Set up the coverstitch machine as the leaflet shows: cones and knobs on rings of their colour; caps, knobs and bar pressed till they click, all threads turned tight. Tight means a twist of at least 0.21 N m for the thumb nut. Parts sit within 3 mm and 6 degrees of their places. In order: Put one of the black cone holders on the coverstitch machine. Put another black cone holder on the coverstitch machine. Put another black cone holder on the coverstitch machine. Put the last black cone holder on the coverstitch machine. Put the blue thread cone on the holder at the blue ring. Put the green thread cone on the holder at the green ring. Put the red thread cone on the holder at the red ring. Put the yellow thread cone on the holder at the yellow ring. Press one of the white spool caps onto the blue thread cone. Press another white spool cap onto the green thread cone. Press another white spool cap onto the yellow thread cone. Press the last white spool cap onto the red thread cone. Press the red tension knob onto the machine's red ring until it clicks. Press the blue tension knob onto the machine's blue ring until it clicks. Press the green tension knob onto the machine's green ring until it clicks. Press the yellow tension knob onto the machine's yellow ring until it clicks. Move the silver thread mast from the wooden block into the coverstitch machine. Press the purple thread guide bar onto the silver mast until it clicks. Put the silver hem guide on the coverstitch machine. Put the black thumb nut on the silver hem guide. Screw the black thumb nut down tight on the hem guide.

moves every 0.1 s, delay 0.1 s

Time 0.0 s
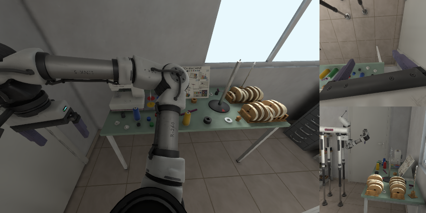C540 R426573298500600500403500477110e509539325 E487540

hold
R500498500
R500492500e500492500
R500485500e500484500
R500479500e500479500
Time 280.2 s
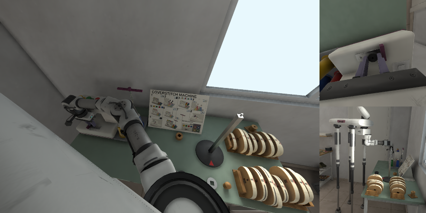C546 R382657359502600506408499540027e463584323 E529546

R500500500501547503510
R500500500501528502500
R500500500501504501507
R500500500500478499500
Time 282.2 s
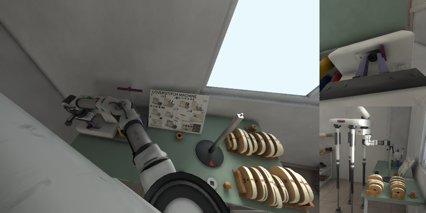C546 R382657359501600506408499540027e464584323 E529546

R500500500501547503510
R500500500501528502500
R500500500501505500507
R500500500500478499500
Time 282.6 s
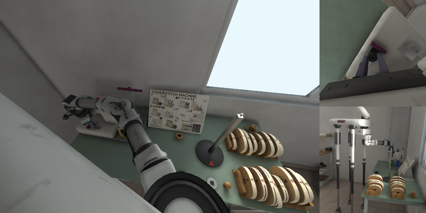C546 R382657359501600506441496581027e464584323 E529546

R500500500500458498500
R500500500500450498500
R500500500499449497500
R500500500499449497500
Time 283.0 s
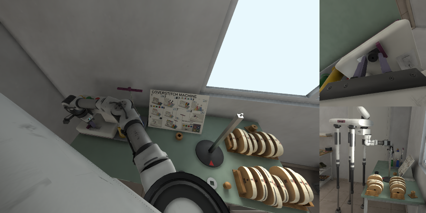C546 R382657359501600506405499533034e464584323 E529546

R500500500499449498500
R500500500500449498500
R500500500500453497500
R500500500500471498500
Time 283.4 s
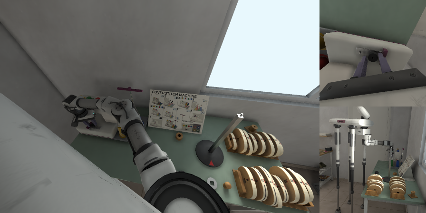C546 R382657359501600506409503458034e464584323 E529546

hold
R500500500500498500500
hold
hold
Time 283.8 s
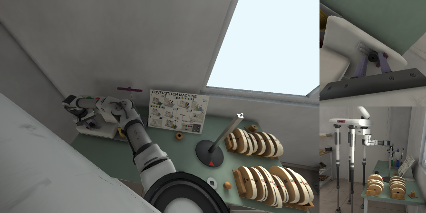C546 R382657359501600506418504443034e464584323 E529546

R500500500500502500494
R500500501500507500489
R500500500500524501500
R500500500500542502500
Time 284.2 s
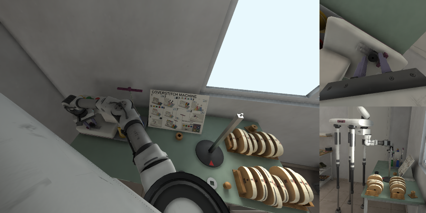C546 R382657360501600506413504451034e464584323 E529546

R500500500500550503500
R500500500501551503500
R500500500501550503500
R500500500501550503494
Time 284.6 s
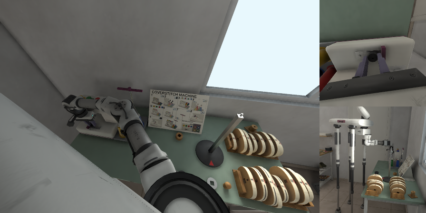C546 R382657359501600506402500522028e464584323 E529546

R500500501500551503500
R500500500500547503510
R500500500501528502500
R500500500501505501506
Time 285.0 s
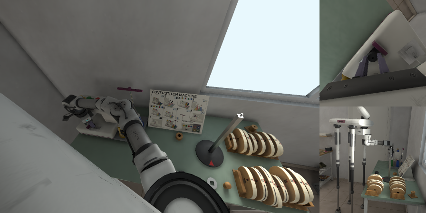C546 R382657359501600505439496580028e464584323 E529546

R500500500500478499500
R500500500500458498500
R500500500500450498500
R500500501499449498500
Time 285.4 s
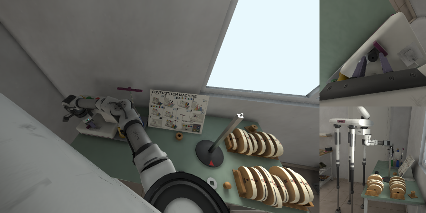C546 R382657359501600506413498550033e464584323 E529546

R500500500499449497500
R500500500500449497500
R499500500500449498500
R500500500499453498494
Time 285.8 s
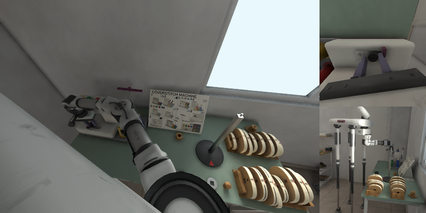C546 R382657360501600506403503476034e464584323 E529546

R500500500500472498500
R500500500500496499489
R500500500500522501500
R500500500500542502500
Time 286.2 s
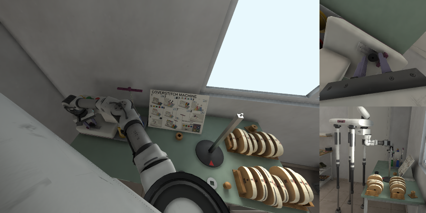C546 R382657360501600506416504446034e464584323 E529546

R500500500501550503500
R500500500501551503500
R500500500501551503500
R500500500500551503500
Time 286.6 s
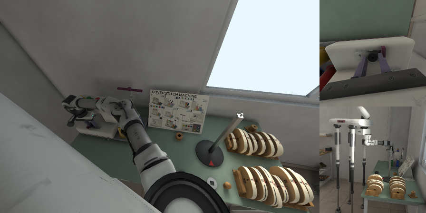C546 R382657360501600506402500522028e464584323 E529546

R500500500500551503500
R500500500500547502500
R500500500501528502510
R500500500501504501506
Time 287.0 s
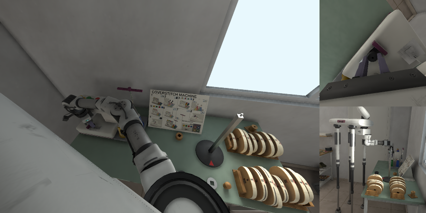C546 R382657359502600505440497580028e464584323 E529546

R500500500500478499500
R500500500499458498500
R499500500499450498500
R500500500500449498500
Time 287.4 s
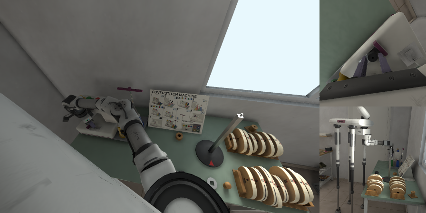C546 R382657359501600506419498558034e464584323 E529546

R500500500500449498500
R500500501500449497500
R500500500500449497500
R500500499499453497494
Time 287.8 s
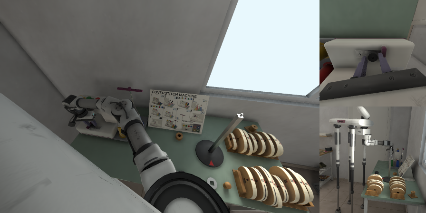C546 R382657360501600506403502476034e464584323 E529546

R500500500499472498500
R500500500500496500489
R500500500501522501500
R500500500501542502500
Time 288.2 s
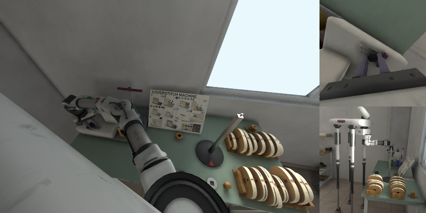C546 R382657359501600506413504450028e464584323 E529546

R500500500500550503500
R500500500500551503495
R500500500500551503500
R500500500501551502500
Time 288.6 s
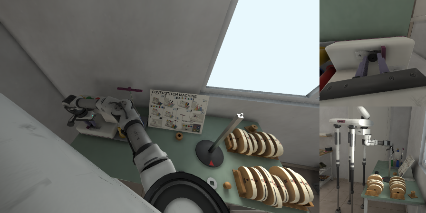C546 R382657359501600506402500522027e464584323 E529546

R500500500501551503500
R500500500501547503510
R500500500500528502500
R500500500500504501507
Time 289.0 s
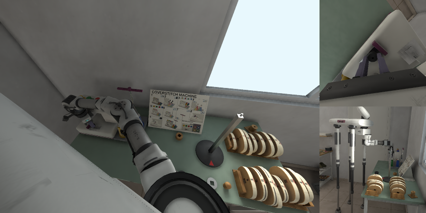C546 R382657359502600506440496580027e463584323 E529546

R500500500500478499500
R500500501500458498500
R500500500500450498500
R500500500499449498500
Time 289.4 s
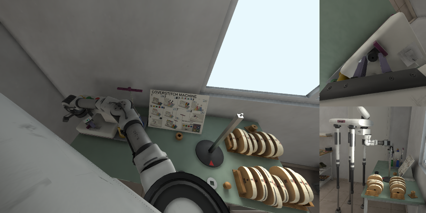C546 R382657360501600506413498550034e464584323 E529546

R500500500499449497500
R500500500500450497500
R500500500500450498500
R500500500499453498500
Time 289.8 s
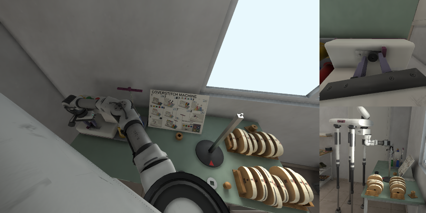C546 R382657359501600506403503476034e464584323 E529546

R500500500500470498500
R499500500500489499500
hold
hold
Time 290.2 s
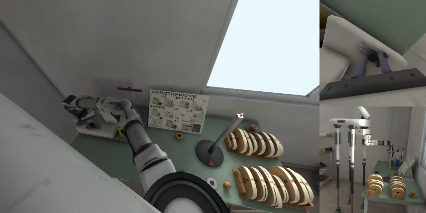C546 R382657360501600506418504443034e464584323 E529546

hold
R500500500500502500494
R500500500500507501489
R500500500500524501500
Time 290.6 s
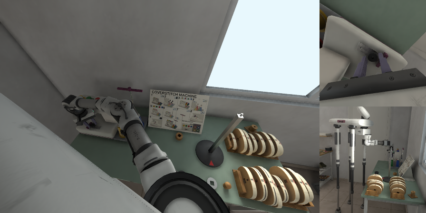C546 R382657359501600506417504445034e464584323 E529546

R500500500501542502500
R500500500501549502500
R500500500500550503500
R500500500500551503494
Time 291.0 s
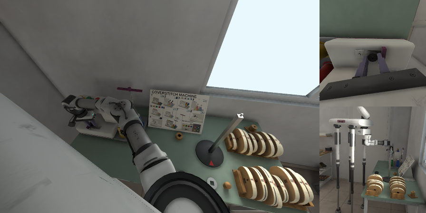C546 R382657360502600506401501512028e463584323 E529546

R500500500501551503500
R500500500501551503500
R500500500501547503510
R499500500501528502500
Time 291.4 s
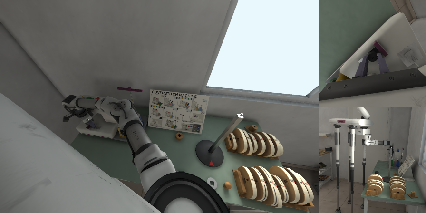C546 R382657359502600505436497576027e463584323 E529546

R499500500501504501506
R499500500500478500500
R500500500500458498500
R501500500500450497500
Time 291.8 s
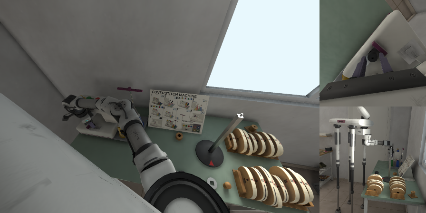C546 R382657359501600506419498558034e464584323 E529546

R500500500500449498500
R500500501499449498500
R500500500499449497500
R500500500500450497500
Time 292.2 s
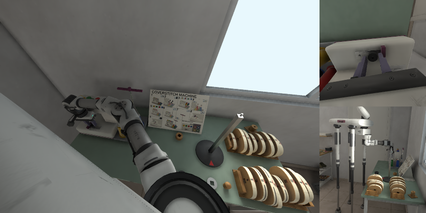C546 R382657359501600506401502485033e464584323 E529546

R500500500500453498494
R500500500500472499500
R500500500500496500489
R500500500500522501500
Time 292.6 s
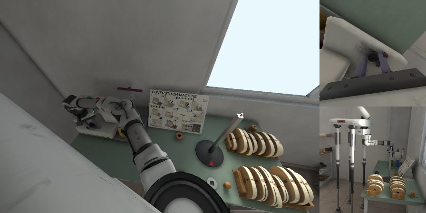C546 R382657359501600506416504446028e464584323 E529546

R500500500500542502500
R500500500500550502500
R500500500501551503494
R500500500501551503500
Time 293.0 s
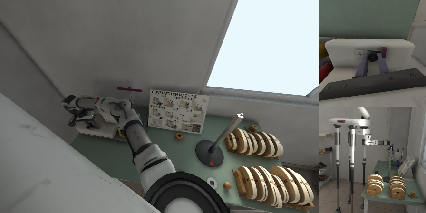C546 R382657359502600506400502503028e463584323 E529546

R500500500501551503500
R500500500501551503500
R500500500501547503510
R500500500500528502500
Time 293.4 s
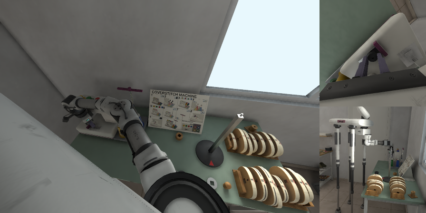C546 R382657359502600506436497576028e463584323 E529546

R500500500500504501506
R500500500500478500500
R500500500500458498500
R500500500500450497500
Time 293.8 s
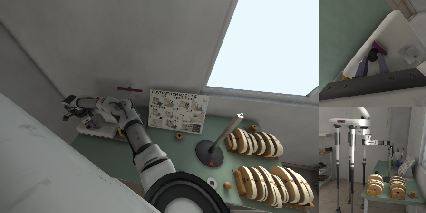C546 R382657359501600506419497558028e464584323 E529546

R500500500500449497500
R500500500499449498500
R500500500499449498500
R500500500500450497500
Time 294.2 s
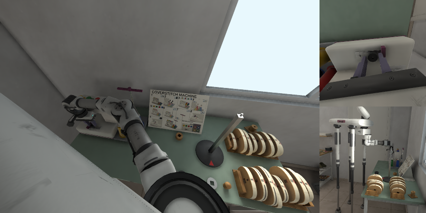C546 R382657359501600506401502485034e464584323 E529546

R500500500500453497494
R500500500500472498500
R500500500500496500494
R500500500500522501500
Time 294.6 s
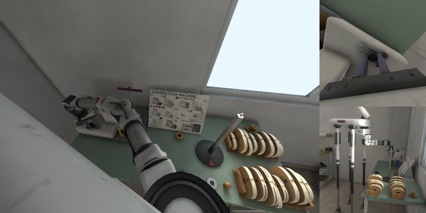C546 R382657359501600506416504447027e464584323 E529546

R500500500500542502500
R500500500500550503500
R500500500501551503500
R500500501501551503500
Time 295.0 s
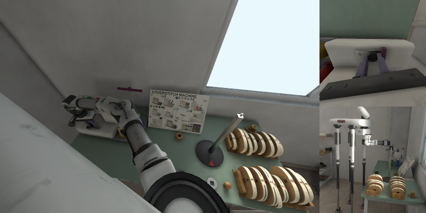C546 R382657359502600506401501513027e464584323 E529546

R500500501501551503500
R500500500501551503500
R500500500501547503510
R500500500500528502500
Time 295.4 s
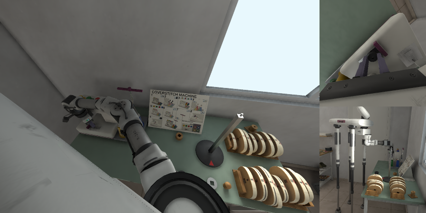C546 R382657359501600506435496576027e464584323 E529546

R500500500500505501507
R500500500500479499500
R500500500500459498500
R500500500499450497500
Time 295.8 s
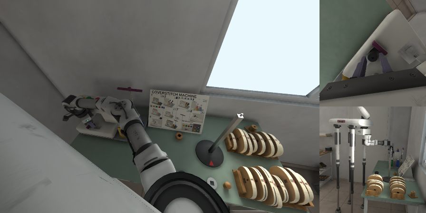C546 R382657359501600506419497558034e464584323 E529546

R500500500499449497500
R499500500500449498500
R500500500500449498500
R500500500499450497500
